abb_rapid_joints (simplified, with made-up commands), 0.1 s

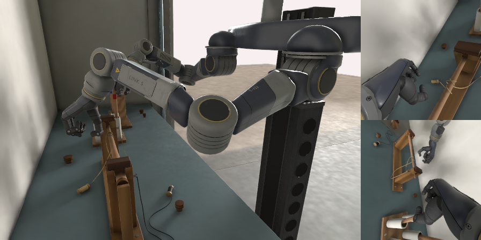R joints 83 75 -64 102 98 -73 -46, 471 -327 224, 32 -5 -95, 55 83 14, 22, tips 17 21 106, 17 73 108, 6 43 74, -10 40 66, -21 39 60. L joints 6 79 -62 64 54 -78 21, 614 -35 178, -6 3 -100, -87 49 7, 15, tips 17 -26 106, 18 -68 107, 7 -43 74, -10 -41 66, -21 -39 59. Torso joints 536. Base. Camera 584 644 449, -34 -88 -33, -93 36 0
T_ROB_R: MoveAbsJ [82.7,74.6,-64.5,102.0,97.9,-73.4,-46.2], v10, fine, tool0;
T_ROB_R: g_MoveTo 21.8;
T_ROB_R: Set_thumb [16.7,21.2,106.3];
T_ROB_R: Set_index [16.9,72.9,108.1];
T_ROB_R: Set_middle [6.1,43.1,73.7];
T_ROB_R: Set_ring [-10.1,40.1,65.9];
T_ROB_R: Set_little [-21.2,39.0,59.6];
T_ROB_L: MoveAbsJ [5.9,78.7,-62.0,63.7,54.5,-78.1,21.0], v10, fine, tool0;
T_ROB_L: g_MoveTo 15.2;
T_ROB_L: Set_thumb [17.0,-25.6,105.9];
T_ROB_L: Set_index [17.5,-68.1,107.5];
T_ROB_L: Set_middle [6.7,-43.5,74.1];
T_ROB_L: Set_ring [-9.8,-40.5,66.0];
T_ROB_L: Set_little [-21.0,-39.0,59.4];
Set_torso [535.7];
Set_base [0.0,0.0,0.0];

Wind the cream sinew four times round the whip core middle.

T_ROB_R: MoveAbsJ [82.7,74.6,-64.4,102.1,97.9,-73.5,-46.2], v10, fine, tool0;
T_ROB_R: g_MoveTo 22.0;
T_ROB_R: Set_thumb [16.4,20.4,105.7];
T_ROB_R: Set_index [16.9,72.9,108.2];
T_ROB_R: Set_middle [6.1,43.7,73.1];
T_ROB_R: Set_ring [-10.2,40.0,65.9];
T_ROB_R: Set_little [-21.6,38.9,59.4];
T_ROB_L: MoveAbsJ [1.6,77.8,-61.6,49.4,57.6,-72.8,9.7], v600, fine, tool0;
T_ROB_L: g_MoveTo 15.5;
T_ROB_L: Set_thumb [16.9,-25.5,105.9];
T_ROB_L: Set_index [18.0,-68.3,107.5];
T_ROB_L: Set_middle [6.7,-43.9,73.6];
T_ROB_L: Set_ring [-9.9,-40.7,65.7];
T_ROB_L: Set_little [-21.1,-39.1,58.7];
Set_base [-0.1,0.0,0.0];
